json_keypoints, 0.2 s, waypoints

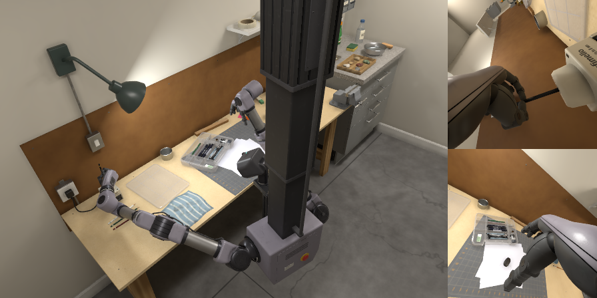R 508 -104 369, 0 0 -100, 100 0 0, 96, tips 15 -12 123, 26 105 124, 5 106 125, -16 106 122, -40 102 103. L 734 583 183, 94 33 -5, -33 92 -21, 0, tips 15 -37 108, 21 -51 110, 5 -45 63, -12 -43 56, -28 -40 51. Base. Camera -679 610 1293, 69 -36 -63, -51 -86 -7
{"right": {"points": [508.2, -104.1, 489.3, 450.2, -104.1, 369.3, 566.2, -104.0, 369.3], "thumb": [15.0, -12.0, 123.1], "index": [25.9, 105.4, 124.4], "middle": [5.0, 106.3, 125.3], "ring": [-16.1, 106.2, 121.7], "little": [-39.7, 102.0, 103.2]}, "left": {"points": [620.5, 543.7, 189.1, 730.5, 591.9, 180.9, 737.1, 573.5, 185.2], "thumb": [14.9, -36.6, 108.2], "index": [21.2, -51.2, 109.8], "middle": [5.0, -44.7, 63.0], "ring": [-11.8, -42.6, 55.5], "little": [-27.8, -40.2, 50.6]}, "base": [0.0, 0.0, 0.000]}

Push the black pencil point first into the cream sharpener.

{"right": {"points": [508.2, -104.1, 489.3, 450.2, -104.2, 369.3, 566.2, -104.1, 369.4]}, "left": {"points": [620.5, 543.6, 189.3, 730.5, 591.9, 181.1, 737.1, 573.3, 185.4], "thumb": [17.9, -44.6, 105.2], "index": [20.2, -41.4, 102.2], "middle": [5.0, -44.7, 62.9], "ring": [-11.6, -42.6, 55.4], "little": [-27.5, -40.2, 50.5]}}
